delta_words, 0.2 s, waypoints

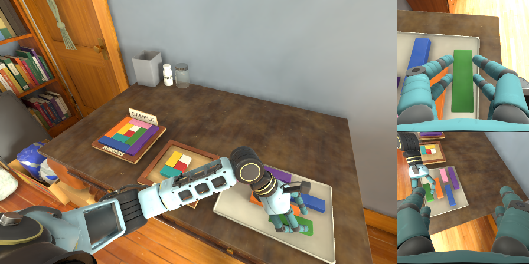R 465 238 226, -52 60 61, 68 -14 72, 112, tips 19 -66 131, 19 66 131, -19 66 131, -19 -66 131. L 254 504 216, 66 70 -26, -36 0 -93, 28, tips 19 22 131, 19 -22 131, -19 -25 132, -19 25 131. Base. Camera 582, 0 67 74, 100 0 0

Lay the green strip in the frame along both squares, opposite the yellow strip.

R right 0 tipaway 0 L left 34 up 22 away 25 ccw 12 open 1t500501500i500499500m500503500r500497500
